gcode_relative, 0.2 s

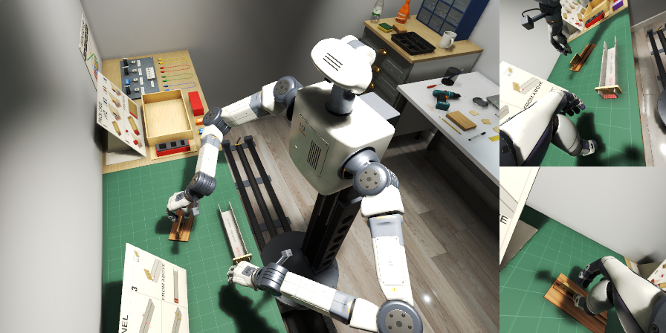R 552 -163 108, 0 2 -100, 89 -46 -1, 18, tips 15 30 124, 24 63 126, 6 64 125, -10 40 66, -21 39 59. L 426 170 98, 0 0 -100, -45 89 0, 64, tips 15 -8 125, 21 -86 126, 4 -86 126, -12 -87 121, -28 -89 109. Base. Camera 632 545 1169, -31 -59 -75, -89 45 3

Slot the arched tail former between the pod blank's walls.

T1 G91 G1 X5.5 Y-8.8 Z-13.0 A-0.5 B0.0 C-2.6 S18.4
T2 G91 G1 X0.0 Y0.0 Z0.0 A0.0 B0.0 C0.0 S63.7
